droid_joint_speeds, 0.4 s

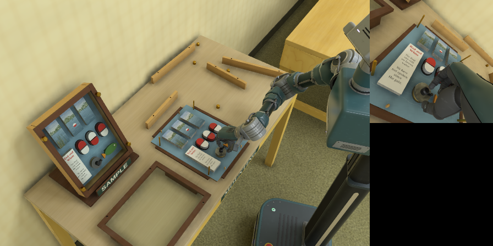R joints 34 24 -70 113 2 -103 90, 442 -14 62, 0 0 -100, 92 -39 0, 15, tips 15 26 125, 15 68 125, 7 43 72, -10 41 64, -22 40 57. Torso joints 776. Base. Camera 374 899 1326, 16 -61 -77, -97 -26 0

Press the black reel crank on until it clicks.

[-0.03, -0.01, -0.02, 0.04, -0.03, -0.04, 0.02, 0.85, 0.000, 0.000, 0.000, 0.000, 0.000, 0.000, 0.000, 0.000, 0.003, 0.000, -0.002, 0.005, 0.002, 0.000, 0.004, 0.000, 0.000, 0.000, 0.000]
